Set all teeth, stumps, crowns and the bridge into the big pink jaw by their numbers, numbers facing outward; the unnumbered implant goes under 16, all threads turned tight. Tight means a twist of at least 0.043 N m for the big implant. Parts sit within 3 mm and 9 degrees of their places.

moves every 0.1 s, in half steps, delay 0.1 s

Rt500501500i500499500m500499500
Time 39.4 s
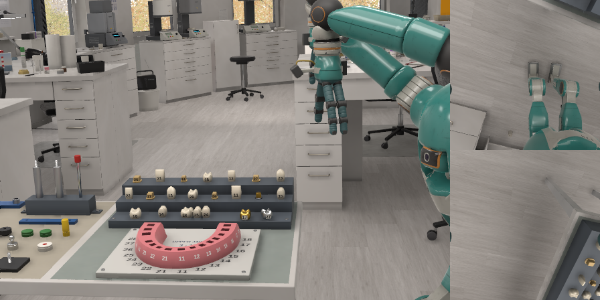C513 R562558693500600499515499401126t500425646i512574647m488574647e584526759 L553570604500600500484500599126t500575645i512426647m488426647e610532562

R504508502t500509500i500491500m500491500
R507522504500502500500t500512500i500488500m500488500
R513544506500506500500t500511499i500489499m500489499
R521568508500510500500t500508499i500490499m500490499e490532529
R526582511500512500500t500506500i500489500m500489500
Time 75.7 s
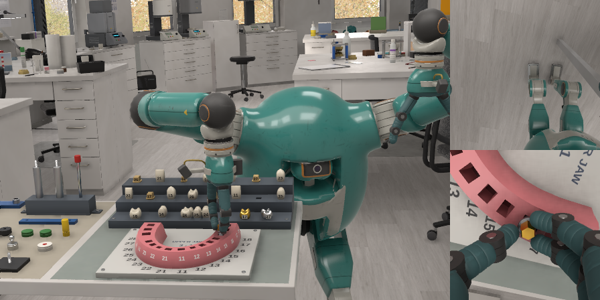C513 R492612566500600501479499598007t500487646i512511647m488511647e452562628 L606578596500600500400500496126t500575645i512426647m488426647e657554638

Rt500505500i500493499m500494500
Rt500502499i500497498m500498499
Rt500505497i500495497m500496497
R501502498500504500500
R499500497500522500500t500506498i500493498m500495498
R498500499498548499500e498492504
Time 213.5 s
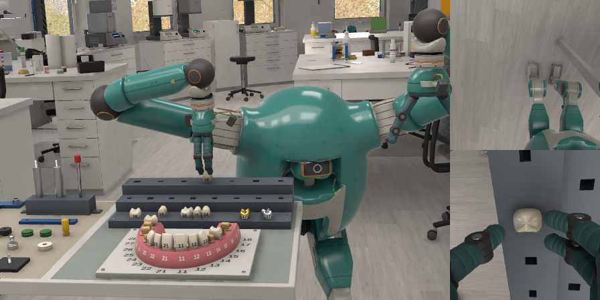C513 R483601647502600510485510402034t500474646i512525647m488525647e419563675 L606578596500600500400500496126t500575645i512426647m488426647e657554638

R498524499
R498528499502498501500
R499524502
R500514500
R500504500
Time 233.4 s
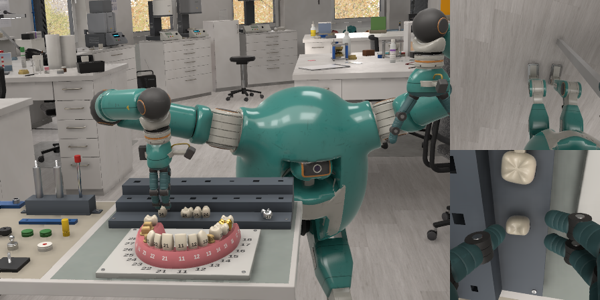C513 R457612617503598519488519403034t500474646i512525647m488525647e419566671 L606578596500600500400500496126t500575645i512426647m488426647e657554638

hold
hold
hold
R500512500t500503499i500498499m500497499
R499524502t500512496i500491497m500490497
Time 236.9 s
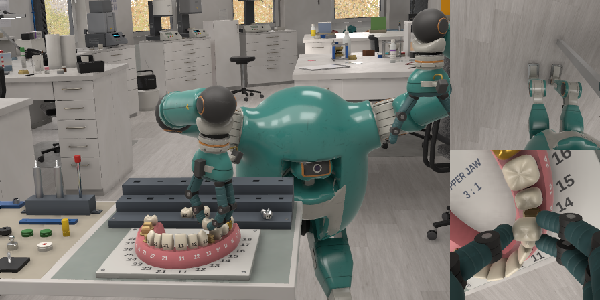C513 R486606557489599510577515438018t500482645i512518647m488517646e468563619 L606578596500600500400500496126t500575645i512426647m488426647e657554638

R499500502498500499500
hold
hold
R501504498502508501500
R501510498501516503500
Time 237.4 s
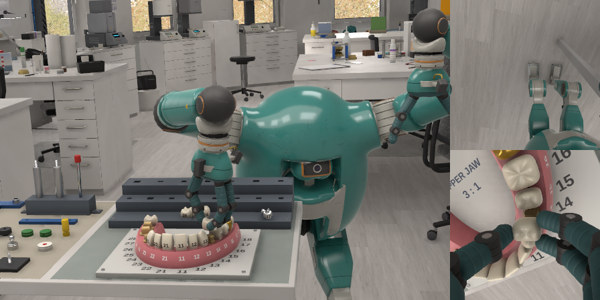C513 R486606557489599510576515436018t500482645i512518647m488517646e467563619 L606578596500600500400500496126t500575645i512426647m488426647e657554638

R502518501501514503500
R500522500500508500500
R500520500
R500516500
R500510500
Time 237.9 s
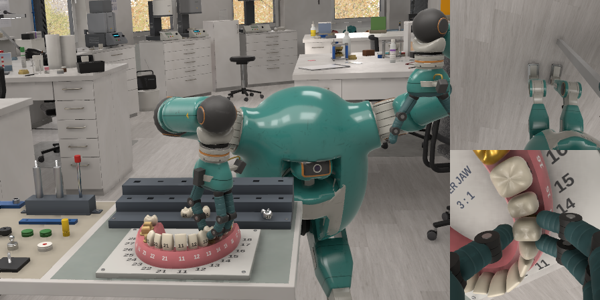C513 R486611557489599511571515431018t500482645i512518647m488517646e467565619 L606578596500600500400500496126t500575645i512426647m488426647e657554638

hold
hold
hold
R500498500t500503499i500497499m500498499
Rt500499500i500499500m500499500
R500496500t500498500i500502500m500502500
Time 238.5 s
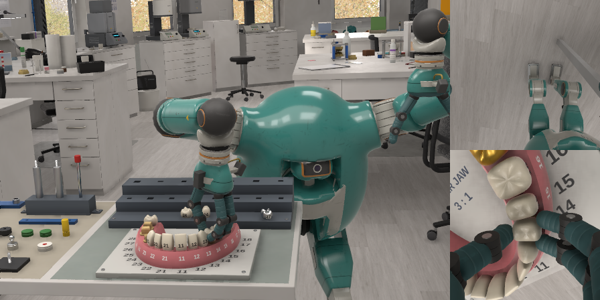C513 R486611557489599511571515431018t500482645i512518647m488517646e466565619 L606578596500600500400500496126t500575645i512426647m488426647e657554638

R500494500t500497500i500503500m500503500
R499486502t500497500i500504500m500504500
R499476506t500497500
R495464531m500502500
R493458559500506500500
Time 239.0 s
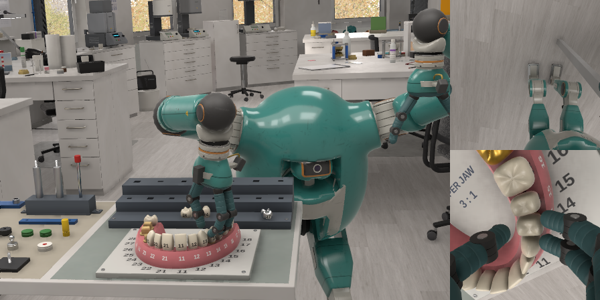C513 R486607558489599511571515431027t500478646i512522647m488521646e464563621 L606578596500600500400500496126t500575645i512426647m488426647e657554638

R485474582498530499500m500501500e422478548
R482498598499554497500e409486561
R482516607499568497500
R482524612497572496500
R483530614497568496500
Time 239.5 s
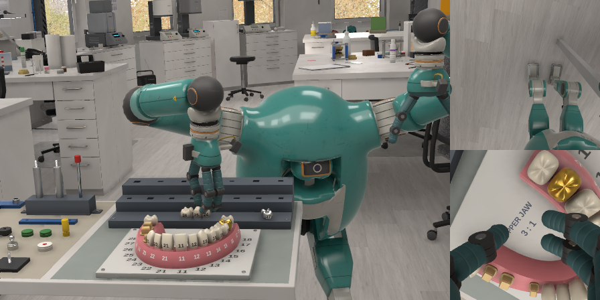C513 R482605583495599512537513408028t500477646i512522647m488522646e440561638 L606578596500600500400500496126t500575645i512426647m488426647e657553638

R482530612499564497500
R485528602501552498500
R487524588500540500500
R491518563500526500500
R495510538501514498500
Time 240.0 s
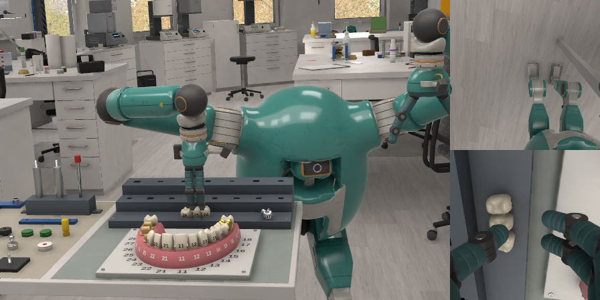C513 R478612611501600510489510401028t500477646i512522647m488522646e425563658 L606578596500600500400500496126t500575645i512426647m488426647e657553638

R497506519
hold
hold
hold
R500512500
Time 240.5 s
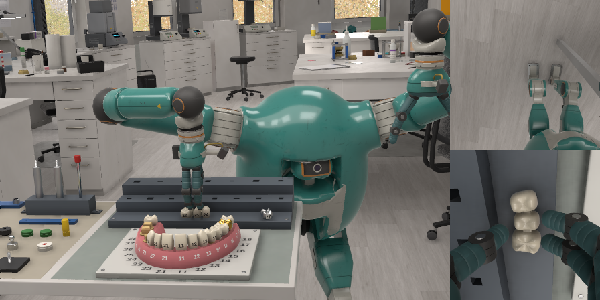C513 R477613614502599510486511402028t500477646i512522647m488522646e424564660 L606578596500600500400500496126t500575645i512426647m488426647e657553638

R497524501
R497528501
R500524500
R500514500
hold
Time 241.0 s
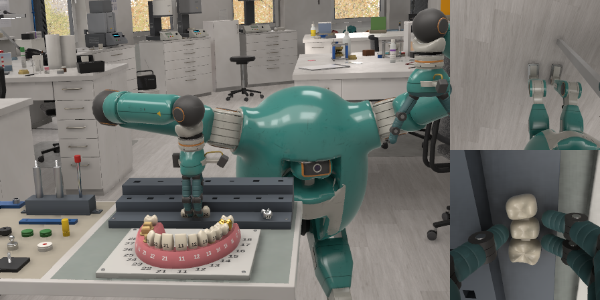C513 R477619615502599511486511402028t500477646i512522647m488522646e423565660 L606578596500600500400500496126t500575645i512426647m488426647e657553638

R500500500
hold
Rt500504500i500495500m500496500
Rt500505500i500494500m500495500
Rt500505500i500494500
Ri500494500m500495500
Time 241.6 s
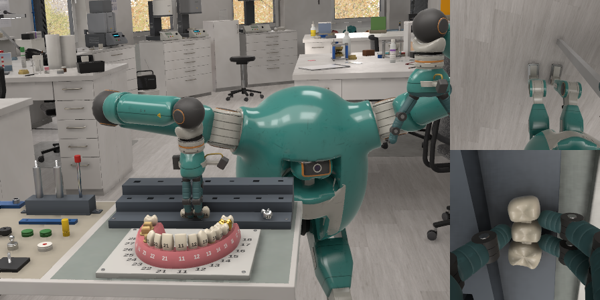C513 R477619614502599510486511402021t500480646i512518647m488518647e423565660 L606578596500600500400500496126t500575645i512426647m488426647e657553638

Rt500503499i500497499m500499500
Rt500506498i500496498m500497499
R500498500t500508497i500495497m500496498
R498490495t500509497i500494498m500494498
R494482486t500508497
R482476464500506500500e508492488
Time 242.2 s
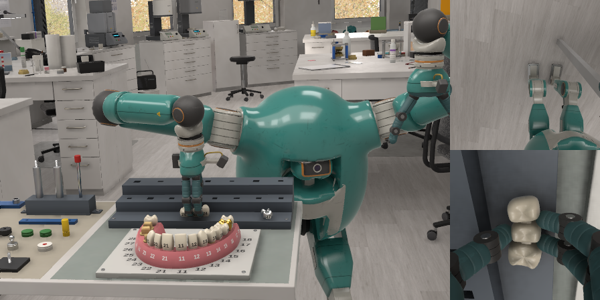C513 R476617613502599510486511402019t500482646i512518647m488518647e424564660 L606578596500600500400500496126t500575645i512426647m488426647e657553638

R472470441499518502500i500493498e513492479
R464470426499546502500e515492474
R458470418500574500500e516494472
R455470412499586502500e522492466
R454472410499588502500e527492460
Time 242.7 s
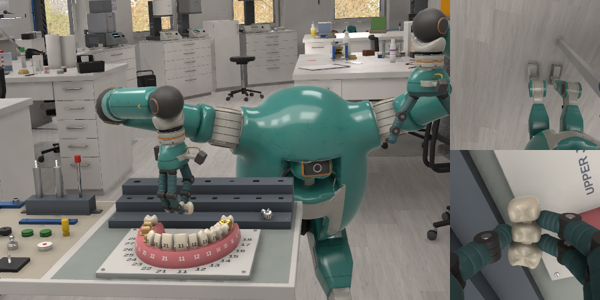C513 R466609593507599509440511421019t500482645i512518647m488518647e428562652 L606578596500600500400500496126t500575645i512426647m488426647e657553638

R457472411499590502500
R461478418499586502500
R461488422497562501500
R462498425497538501500
R473510446499518502500
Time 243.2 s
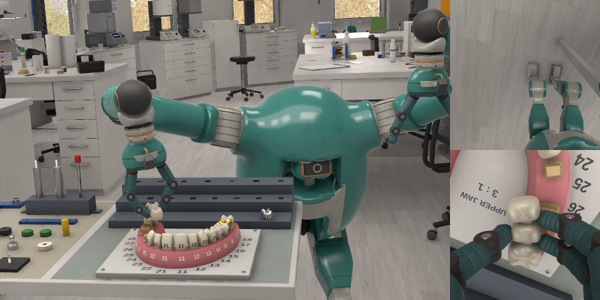C513 R455604570511599503404512474019t500482645i512518647m488518647e438562640 L606578596500600500400500496126t500575645i512426647m488426647e657553638

R488520471
R495516488
hold
R500500500
hold
hold
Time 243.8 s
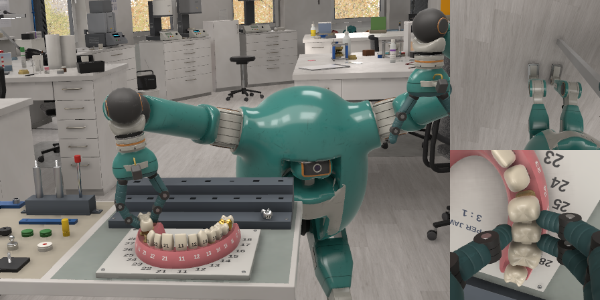C513 R453607566510599503403511476019t500482645i512518647m488518647e440563637 L606578596500600500400500496126t500575645i512426647m488426647e657553638

R502510501497496501500
R504520502496492503500
R502524501
R502522501500498500500
R500514500
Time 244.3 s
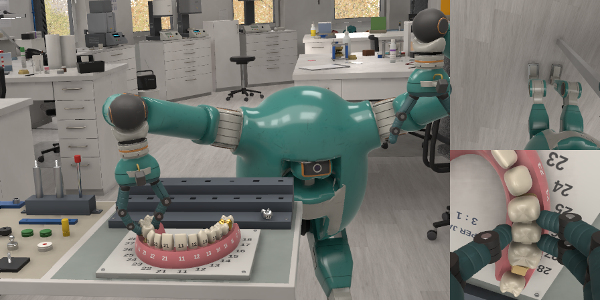C513 R454611566509600501404509473019t500482645i512518647m488518647e438565638 L606578596500600500400500496126t500575645i512426647m488426647e657553638

hold
R500500500
hold
Rt500505499i500495499m500496499
Rt500502500i500498500m500499500
R500498500t500499500i500501500m500501500
R500496500t500498500i500502500m500502500e503490504
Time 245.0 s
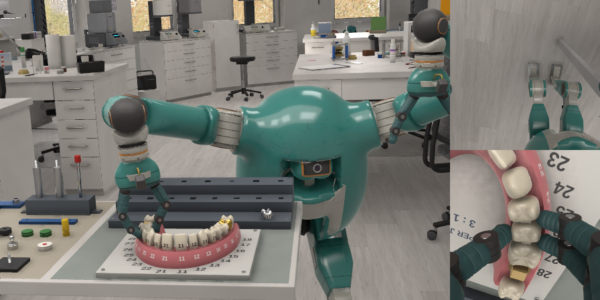C513 R454612566509600501404509473021t500481646i512518647m488518647e438565638 L606578596500600500400500496126t500575645i512426647m488426647e657553638

R500494500t500497500i500503500m500503500e504488502
R502482501t500496500i500504500m500504500e504490502
R509468504t500496500i500505500m500505500e504490500
R532452521i500504499
R555446537500494500500
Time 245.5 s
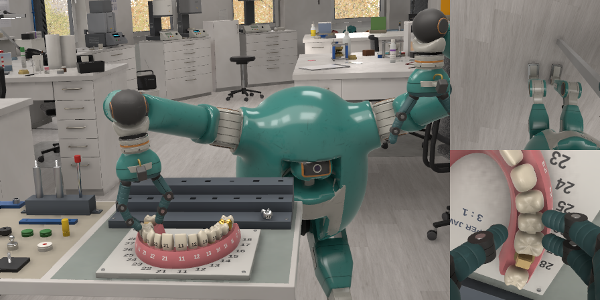C513 R457605568509600501404509473031t500476646i512524647m488524647e439561639 L606578595500600500400500496126t500575645i512426647m488426647e657554638

R574464549499470502500
R586490557498442504500
R591508559498422504500
R591518559498412504500e503494499
R595526561498408504500
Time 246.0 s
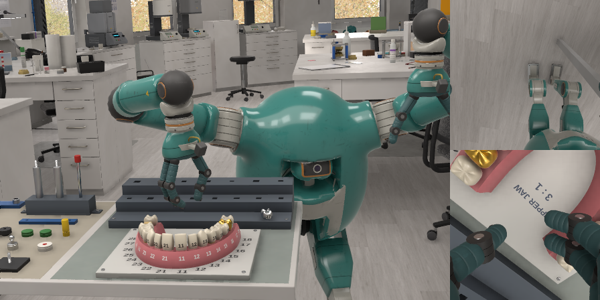C513 R480602583504600503434505425033t500475646i512525646m488525647e437559642 L606578596500600500400500496126t500575645i512426647m488426647e657554638

R602530565496408503500
R604534568496414503500
R604534568497420501500
R596530562498434499500e530496472
R586528557498448499500e534492472
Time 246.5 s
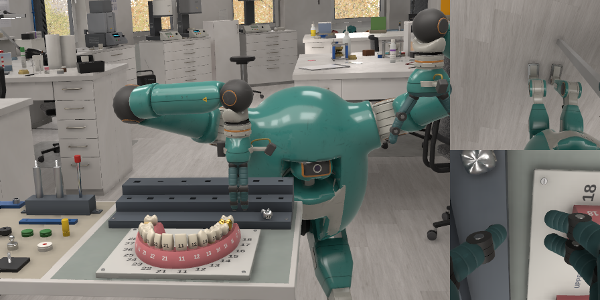C513 R508611601500600500506500400033t500475646i512525646m488525647e443559636 L606578596500600500400500496126t500575645i512426647m488426647e657554638

R563520543498466499500
R538514526501482498500
R519506512
hold
R500500500
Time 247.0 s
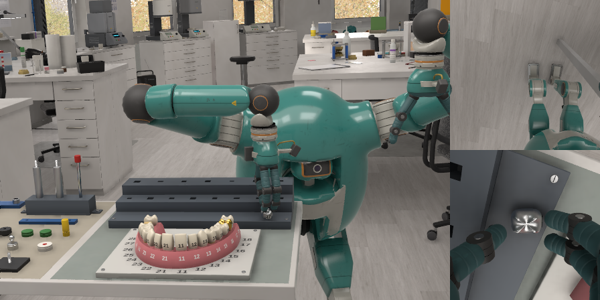C513 R518614608500600499523499403033t500475646i512525646m488525647e447559632 L606578596500600500400500496126t500575645i512426647m488426647e657554638

hold
hold
R499508497500506500500
R498518495500512500500
R500524496500510500500
R501524498
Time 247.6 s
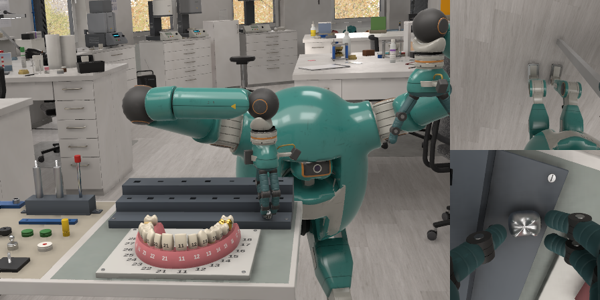C513 R517618607500600499517499401033t500475646i512525646m488525647e447560632 L606578596500600500400500496126t500575645i512426647m488426647e657554638

R500514500
hold
R500500500
hold
Rt500505499i500496500m500495499
Rt500506499i500495500m500494499
Rt500506500m500495500
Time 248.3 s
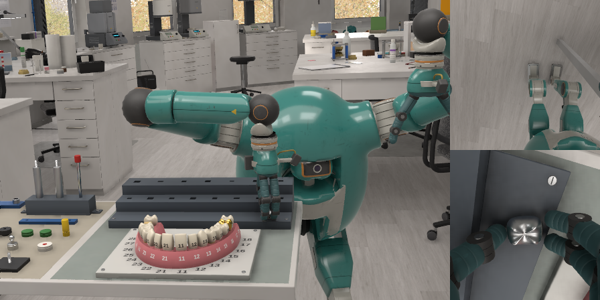C513 R518620607500600499517499401028t500477646i512523646m488523647e447561632 L606578596500600500400500496126t500575645i512426647m488426647e657554638

Rt500501500i500499500m500501500
Rt500503498i500498499m500498499
Rt500506498i500496499m500496499
R498500499
R495492497i500495499m500496499
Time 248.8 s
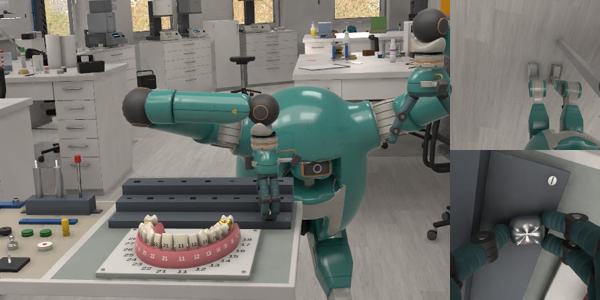C513 R517619607500600499517499401025t500479645i512522647m488521646e447561632 L606578596500600500400500496126t500575645i512426647m488426647e657554638

R485484495
R462478483500502500500
R436478472500512500500
R422480468500542500500
R423482466500572500500e465494538
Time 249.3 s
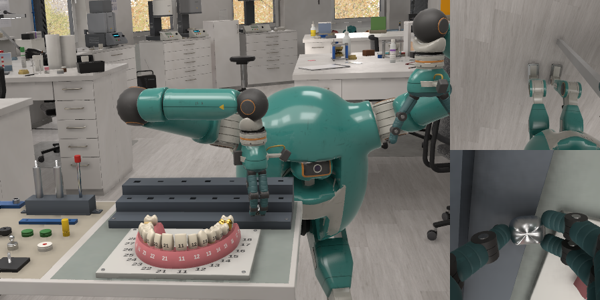C513 R507615603501600499509499400025t500479646i512522647m488521646e440561638 L606578596500600500400500496126t500575645i512426647m488426647e657554638

R423484466502586501500e472494533
R423484466500590500500e473500531
R419486466499588502500e477502529
R417484465499588502500e480500526
R420486467500590500500e485500521
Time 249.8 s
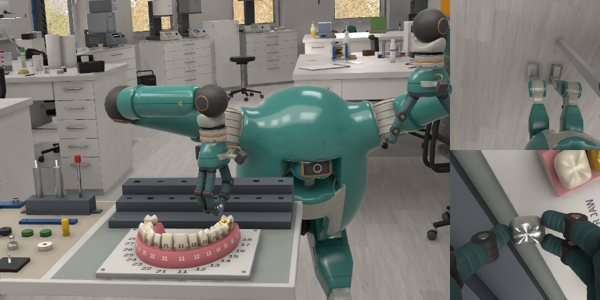C513 R485610593500600500433500426025t500479646i512522647m488521646e433560647 L606578596500600500400500496126t500575645i512426647m488426647e657554638

R427488468500588500500
R430490469499588502500
R430490469499586502500
R424492468500562500500
R419494466500534500500
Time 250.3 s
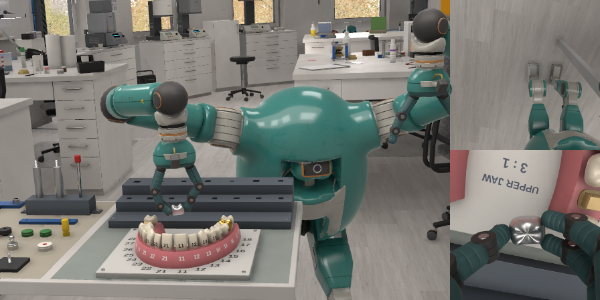C513 R464607585501600500400501498025t500479646i512522647m488521646e430561650 L606578596500600500400500496126t500575645i512426647m488426647e657554638

R437500473499514502500
R462508483
R482506491
R495502497
hold
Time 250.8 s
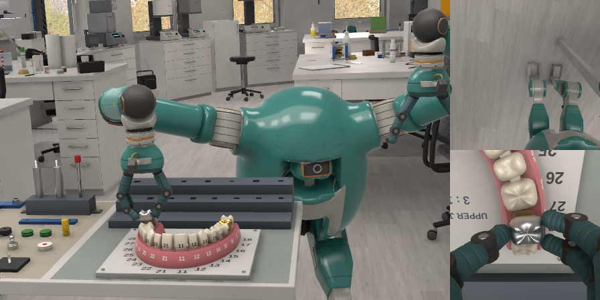C513 R452608579501600500400501508025t500479646i512522647m488521646e430563649 L606578596500600500400500496126t500575645i512426647m488426647e657554638

hold
R505510503e500492504
R508520506502502501500e498498504
R504522504e496506503
R502522501e496506503
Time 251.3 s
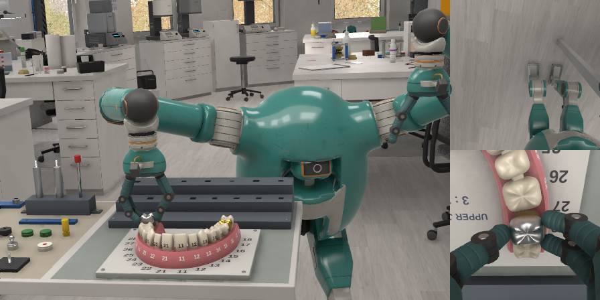C513 R453611580500600500400500509025t500479646i512522647m488521646e430563650 L606578596500600500400500496126t500575645i512426647m488426647e657554638

R500514500
hold
hold
hold
R500498500t500502499i500498499m500498499
R500496500t500501500i500499500m500499500
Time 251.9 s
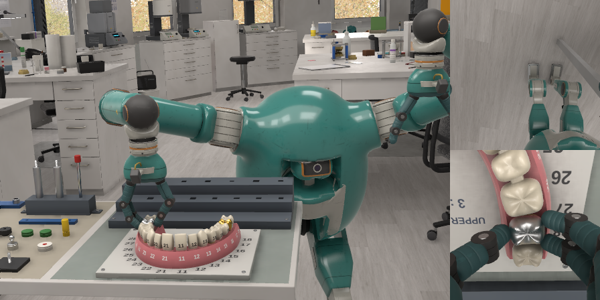C513 R453613580500600500400500509025t500479646i512522647m488521646e430563650 L606578596500600500400500496126t500575645i512426647m488426647e657553638

Rt500499500i500502500m500502500
R500494500t500497500i500503500m500503500
R500482500t500496500i500504500m500504500
R502466501t500491500i500507500m500508500
R504442504t500485500i500515500m500515500
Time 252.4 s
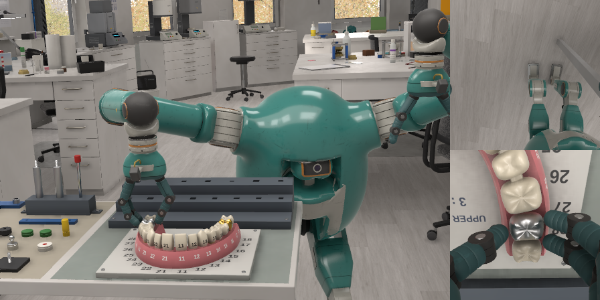C513 R453610580500600500400500509033t500475646i512526647m488525647e430562649 L606578596500600500400500496126t500575645i512426647m488426647e657553638

R506424514t500479500i500521500m500522500
R519424543t500475500i500525500m500526500
R533434573500500500500t500474500i500527500m500527500
R543452593t500473499i500527499m500526499
R548468600t500482500i500516500m500515500
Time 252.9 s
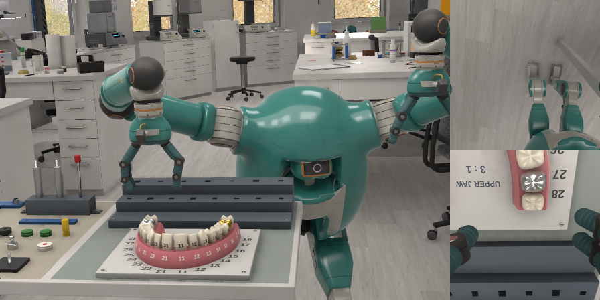C513 R459591592500600500400500509101t500441646i512559648m488559647e428558656 L606578596500600500400500496126t500575645i512426647m488426647e657553638

R549474603i500510499m500511499
R545476597501500498500t500494499
R534484575t500497499
R521490547
R512496521
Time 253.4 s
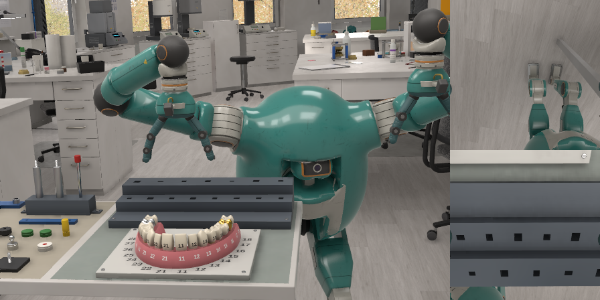C513 R470585616500600499400500509126t500425645i512574647m488574646e423559665 L606578596500600500400500496126t500575645i512426647m488426647e657553638

hold
hold
R500500500
hold
hold
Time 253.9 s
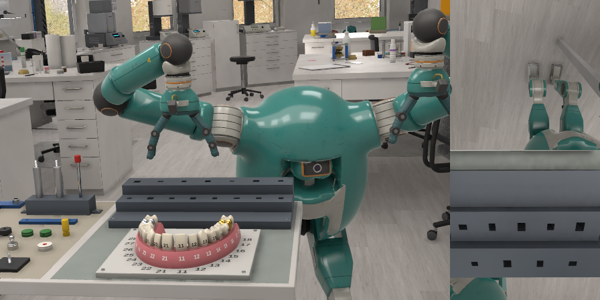C513 R471585618500600500400500509126t500425645i512574647m488574646e423559665 L606578596500600500400500496126t500575645i512426647m488426647e657553638

hold
hold
hold
hold
hold
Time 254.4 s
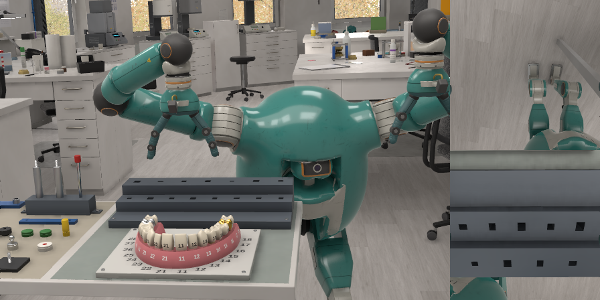C513 R471585618500600500400500509126t500425645i512574647m488574646e423559665 L606578596500600500400500496126t500575645i512426647m488426647e657553638

done
